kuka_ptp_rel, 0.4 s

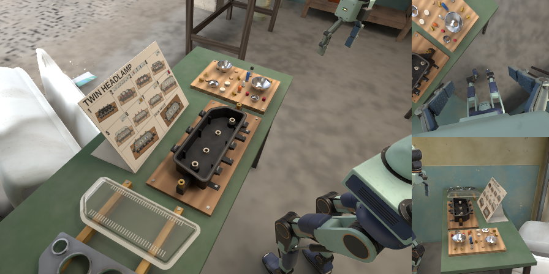R joints -11 12 -26 99 5 71 -16, 461 -87 309, 0 0 -100, 0 -100 0, 138. Torso joints 391. Base. Camera -50 782 765, 56 -37 -74, -49 -87 6

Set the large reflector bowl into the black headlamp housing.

PTP_REL {A1 -0.03, A2 -0.27, A3 -0.03, A4 0.22, A5 -0.08, A6 -0.05, A7 0.02}
SET_base({forward 83.3, left 1.3, turn_left 0.00})
